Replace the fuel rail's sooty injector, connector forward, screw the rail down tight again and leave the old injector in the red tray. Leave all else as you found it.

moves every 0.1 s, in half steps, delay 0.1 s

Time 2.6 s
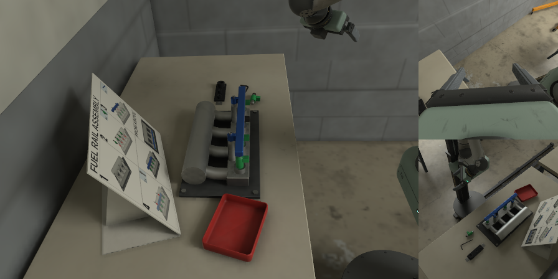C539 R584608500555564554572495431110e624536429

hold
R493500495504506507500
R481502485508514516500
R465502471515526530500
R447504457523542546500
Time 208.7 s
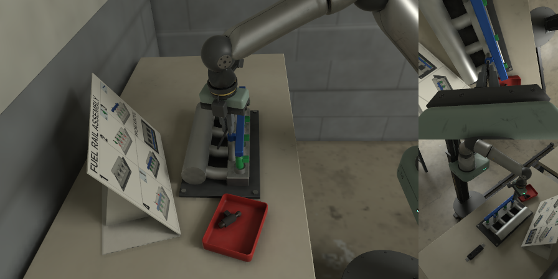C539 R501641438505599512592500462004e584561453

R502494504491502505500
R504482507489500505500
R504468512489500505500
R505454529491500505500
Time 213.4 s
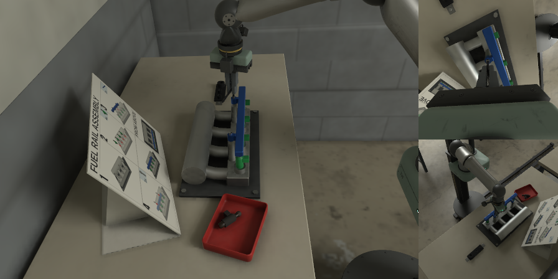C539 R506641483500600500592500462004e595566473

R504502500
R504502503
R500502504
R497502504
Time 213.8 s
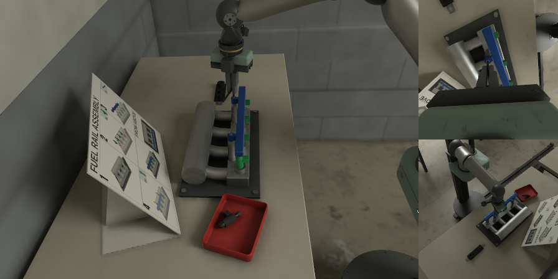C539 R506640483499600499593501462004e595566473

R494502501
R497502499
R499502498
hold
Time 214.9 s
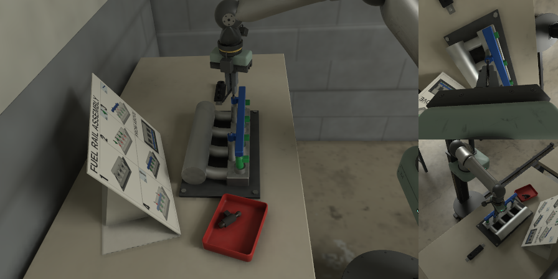C539 R506641483500600500592500461004e595566472

R497506499500536500500
R496508502497538499500
R496508502497540499500
R498508501500538500500
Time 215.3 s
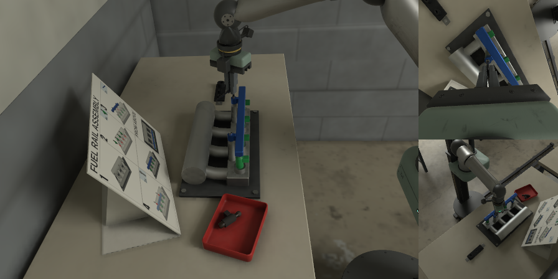C539 R506641484500600500579500439004e593565471

R498508501500538500500
R498508501498538501500
R498508501498538501500
R498508501500538500500e496502500
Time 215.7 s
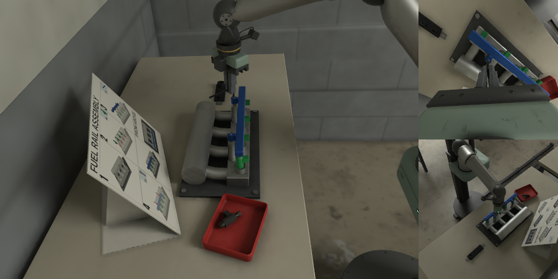C539 R505641484500600500559500419004e593564469

R498508501499538498500
R498508501497538499500
R498504501500538500500
R499502503500538500500
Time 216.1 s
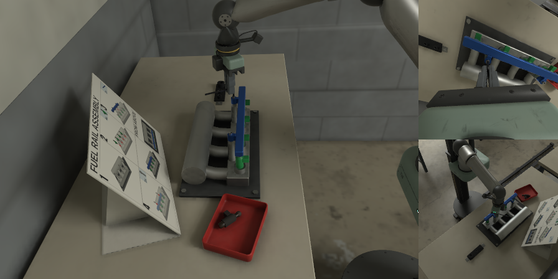C539 R505641485500600500533500406004e592565468

R499504503500538500500
R501504502498536501500
R500502500498522501500
hold
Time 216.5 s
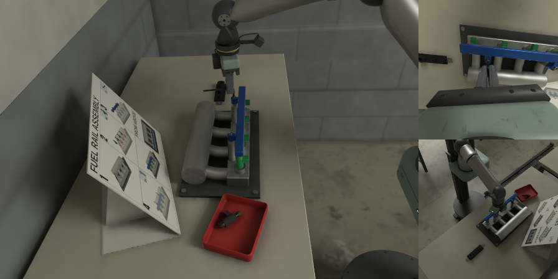C539 R504641485500600500507500400004e591564466

hold
R500504500498504501514
hold
hold
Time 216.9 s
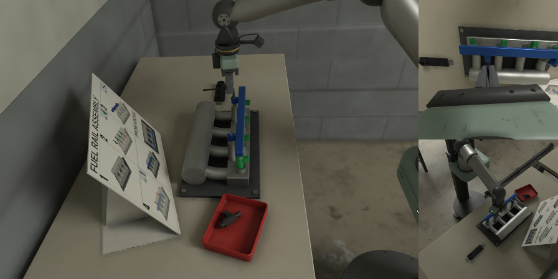C539 R504641485500600500503500400009e591564466

R499498498
hold
hold
R500500500
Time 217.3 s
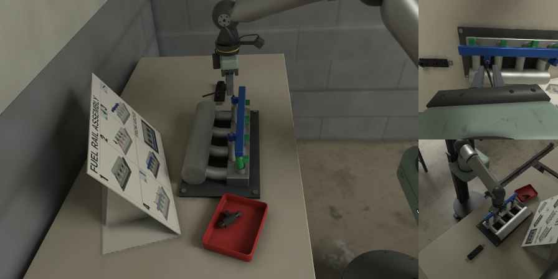C539 R504642485500600499502499400018e591564466

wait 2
R491500500504498498500
R480502501509498500500
R464504500515500508500
R452504502517502516497
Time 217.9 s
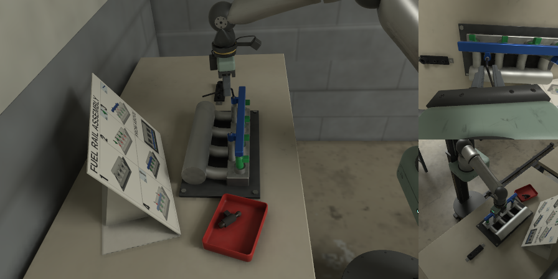C539 R501642485499600504503504400018e589565465

R451506505514510522500
R459506512506522526500
R478500522497536521500
R493500530489548514500
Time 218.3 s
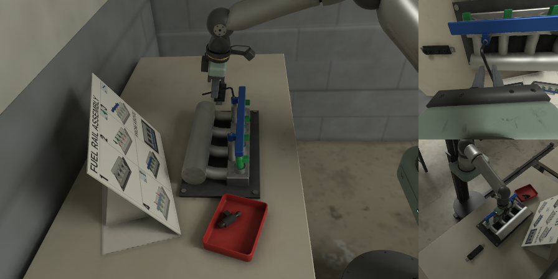C539 R492643486485598512490511401016e587564462

R505500536483556511500e508504516
R513500538483558511500e513502518
R517500538482558509500
R522500534482558509500
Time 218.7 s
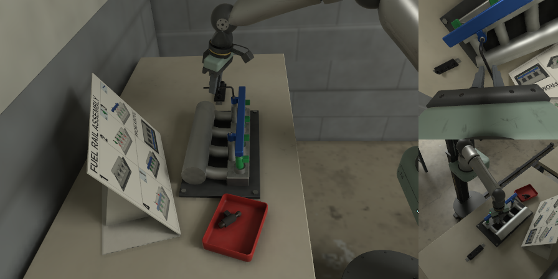C539 R493643492480598507451497413017e588564464

R526500534482560509500
R531500531481560507500
R535500529481558507500
R536500527483552506500
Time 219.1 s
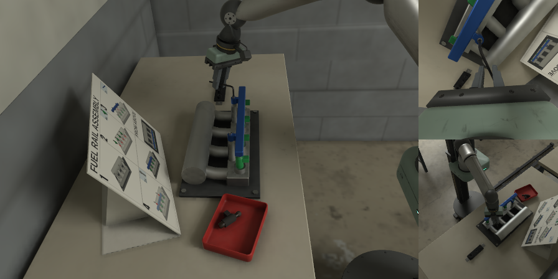C539 R497643497475597502419481444018e592562465

R530500520488542504500
R527502518492530502500
hold
R517502512499506498500
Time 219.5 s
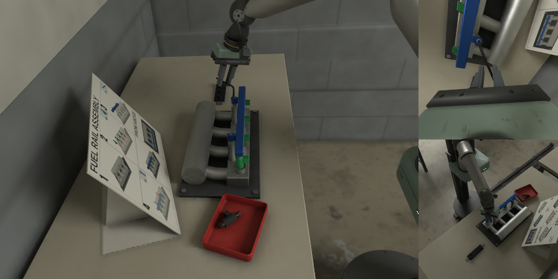C539 R500643499471596501409473468018e596559465

hold
R514500511
R513500509500500496503
R508500507504492496500
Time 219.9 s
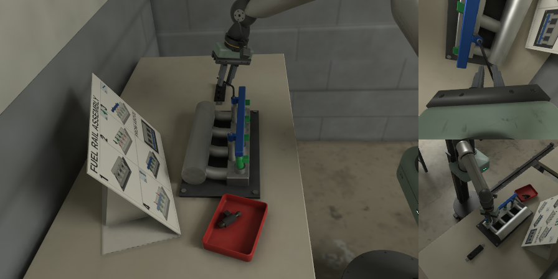C539 R500643499471596501409473469018e596559465

R503500505508484494500
R496500496506474486500
R494498488503468479500
R500494478493476468500
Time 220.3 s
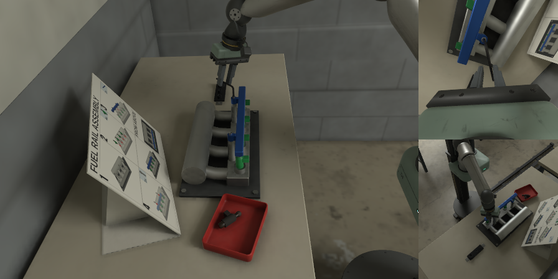C539 R500643499481598500414483451021e592563465

R511492472485488461500
R513494478485496465500
R512496485487500475479
R507498492
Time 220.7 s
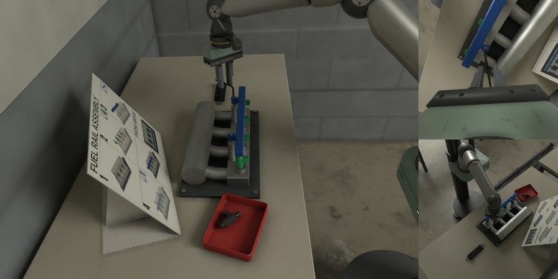C539 R502641494506599489415499448013e582572466

R501502497498500496500
hold
hold
hold
R501498497503502501500
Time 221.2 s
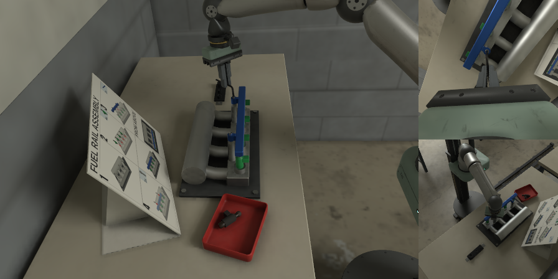C539 R502641494507599489415500447004e581573466

R503494496509502504500
R503484496513500507500
R503476501511494508500e523470493
R507468519509476509500e527478504
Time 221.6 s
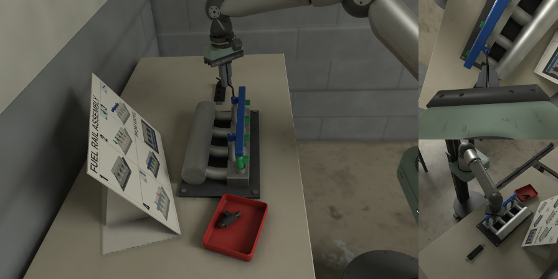C539 R502640493504600495415500448004e584568464

R510468542510456511500
R515482566510432511500
R520500588510414511500
R524522600512406510500
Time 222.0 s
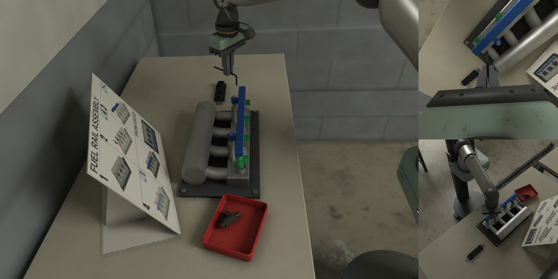C539 R505634502496600502437499422004e590565466

R524540600513402509500
R523552598517402507500
R522560597520404508500e535540565
R521566590521404507500e537546564
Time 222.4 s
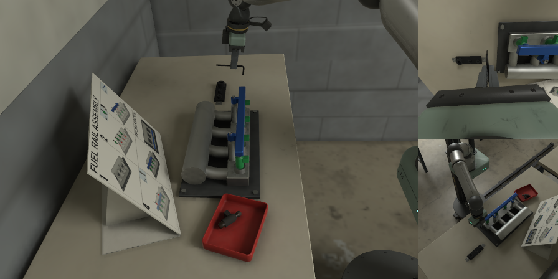C539 R510642524487599505506506400004e597571479

R521574586525404505500e534552559
R516580572527408504500
R514582558524416503500
R508574538520434503500
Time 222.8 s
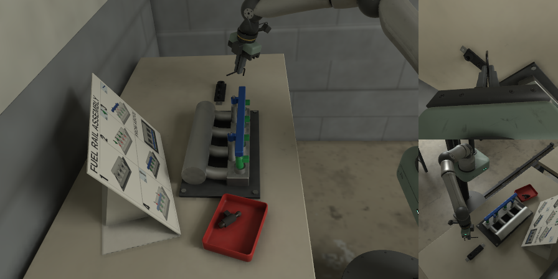C539 R514658543477597510569523432004e604582492

R505562522514456502500
R503542510509478500500
R501524502
R500510500
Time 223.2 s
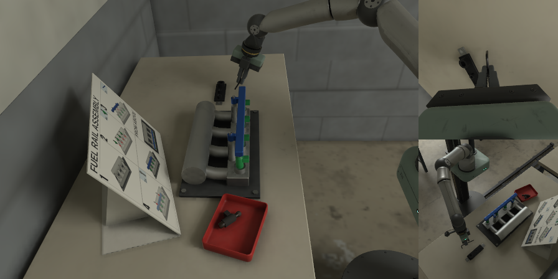C539 R515671549472595511588530464004e607590498

R500504500500500500500
hold
hold
R502502499499500498507
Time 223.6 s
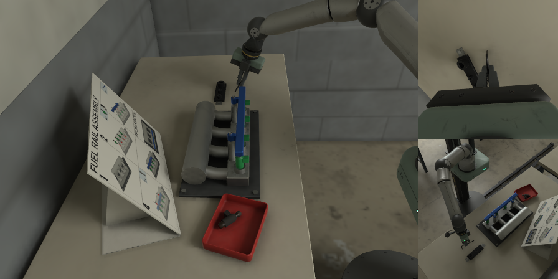C539 R515673549472595511588530464004e607591498

R504508498496500493500
R511514495495500485500
R519516493491500478500
R521522494488500472507
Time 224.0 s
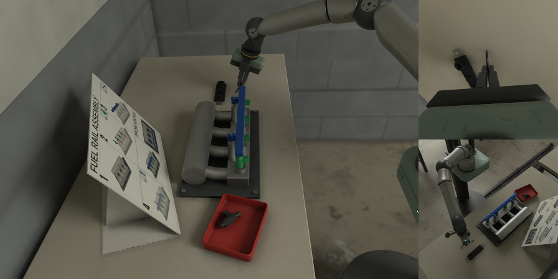C539 R516674548477597509590524464005e604592498

R517526494487500471500
R511522495490500476507
R507514496495500485500
R504508498498500492500
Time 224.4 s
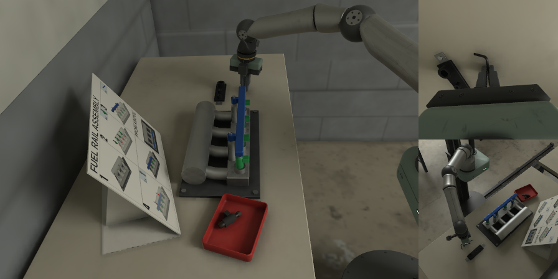C539 R520679547497600501593503463005e595601496

hold
hold
hold
R500502500500500500510
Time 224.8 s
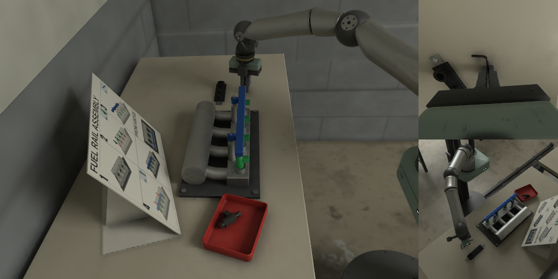C539 R521680547500600500593500463005e593603496

R500500500500500500509
R500500500
hold
hold
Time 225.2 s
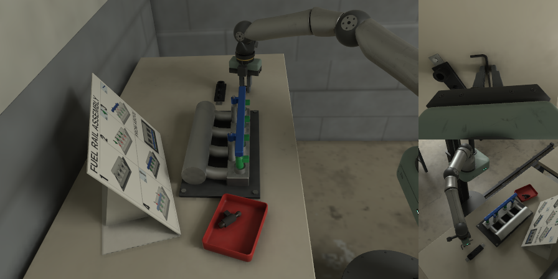C539 R521680547500600500593500463014e593603496

hold
R500490500
R500478500
R500458500504500504500
R501442497510500511500
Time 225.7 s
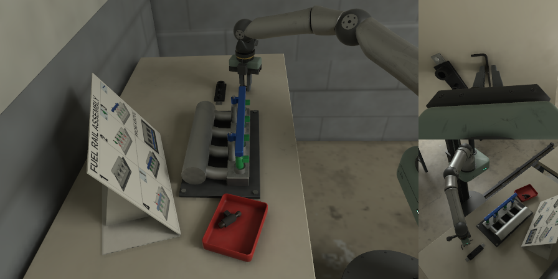C539 R521677547500600500593500463014e593602496

R508420494518500518500e564408494
R514410488523500524540
R523404479529500530540
R528404470532500533540
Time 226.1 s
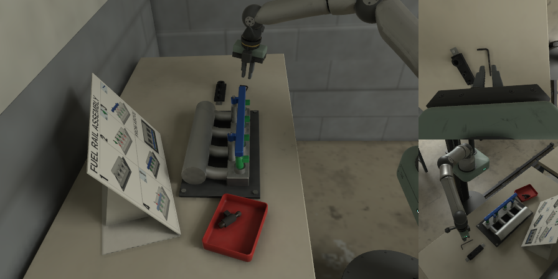C539 R522661545487598513592516464022e606583494

R528410468531500531540
R526422471527498527540
R519442479519498520519
R512460489512500514500
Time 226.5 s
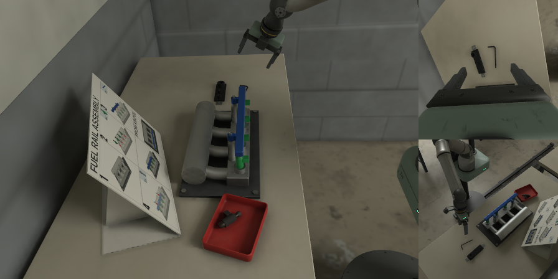C539 R528641539465587535584545471102e623557479

R504482496506500508500
hold
hold
hold
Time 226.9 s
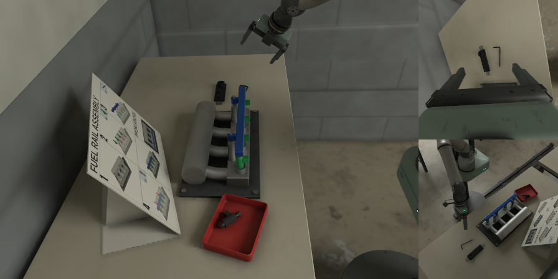C539 R530636537459582540581553475110e626552473

hold
hold
hold
hold
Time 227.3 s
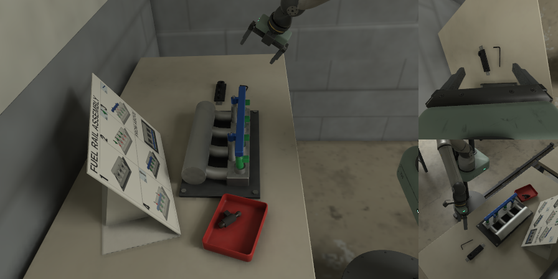C539 R530636537459582540581553475110e626552473

hold
hold
hold
hold
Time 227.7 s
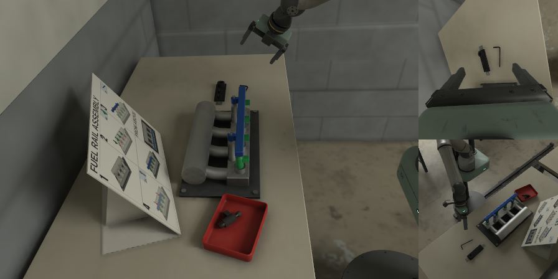C539 R530636537459582540581553475110e626552473

done
